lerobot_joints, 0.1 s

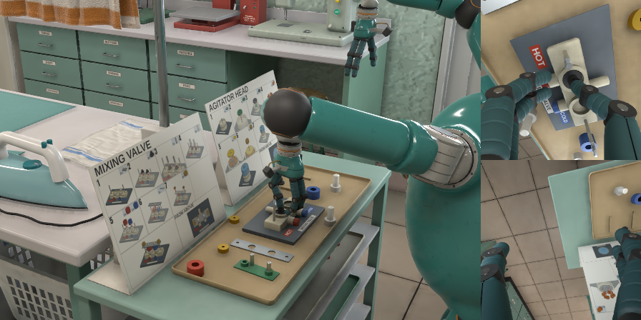R joints -38 147 70 78 127 -99 -57, 453 -273 322, 0 0 -100, 0 100 0, 126, tips 0 -75 146, 12 74 147, -12 74 147. L joints 114 74 -105 122 -80 66 53, 396 218 72, 2 0 -100, 98 -22 2, 23, tips 0 21 146, 12 -19 147, -12 -19 147. Torso joints 471. Base. Camera -342 1385 798, 55 -73 -40, -80 -61 0
{"right_j1.pos": -38.4, "right_j2.pos": 146.7, "right_j3.pos": 70.1, "right_j4.pos": 77.6, "right_j5.pos": 127.0, "right_j6.pos": -98.7, "right_j7.pos": -57.1, "right_grip.pos": 100, "right_thumb_x.pos": 0.0, "right_thumb_y.pos": -74.9, "right_thumb_z.pos": 145.6, "right_index_x.pos": 11.5, "right_index_y.pos": 73.6, "right_index_z.pos": 146.7, "right_middle_x.pos": -11.5, "right_middle_y.pos": 73.6, "right_middle_z.pos": 146.7, "left_j1.pos": 113.6, "left_j2.pos": 74.4, "left_j3.pos": -105.4, "left_j4.pos": 122.0, "left_j5.pos": -80.3, "left_j6.pos": 66.5, "left_j7.pos": 52.9, "left_grip.pos": 18, "left_thumb_x.pos": 0.0, "left_thumb_y.pos": 21.0, "left_thumb_z.pos": 146.0, "left_index_x.pos": 11.5, "left_index_y.pos": -19.3, "left_index_z.pos": 146.7, "left_middle_x.pos": -11.5, "left_middle_y.pos": -19.1, "left_middle_z.pos": 146.7, "t1.pos": 471.3, "forward.pos": 0.0, "left.pos": 0.0, "turn_left.pos": 0.0}

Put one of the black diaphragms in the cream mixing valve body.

{"right_j1.pos": -38.1, "right_j2.pos": 146.6, "right_j3.pos": 70.2, "right_j4.pos": 77.8, "right_j5.pos": 127.0, "right_j6.pos": -98.9, "right_j7.pos": -57.0, "right_grip.pos": 100, "right_thumb_x.pos": 0.0, "right_thumb_y.pos": -74.9, "right_thumb_z.pos": 145.6, "right_index_x.pos": 11.5, "right_index_y.pos": 73.6, "right_index_z.pos": 146.8, "right_middle_x.pos": -11.5, "right_middle_y.pos": 73.6, "right_middle_z.pos": 146.8, "left_j1.pos": 113.7, "left_j2.pos": 74.1, "left_j3.pos": -105.2, "left_j4.pos": 121.4, "left_j5.pos": -78.8, "left_j6.pos": 67.5, "left_j7.pos": 52.1, "left_grip.pos": 15, "left_thumb_x.pos": 0.0, "left_thumb_y.pos": 16.9, "left_thumb_z.pos": 145.7, "left_index_x.pos": 11.5, "left_index_y.pos": -19.8, "left_index_z.pos": 146.7, "left_middle_x.pos": -11.5, "left_middle_y.pos": -19.4, "left_middle_z.pos": 146.4, "t1.pos": 470.9, "forward.pos": 0.0, "left.pos": 0.1, "turn_left.pos": 0.0}
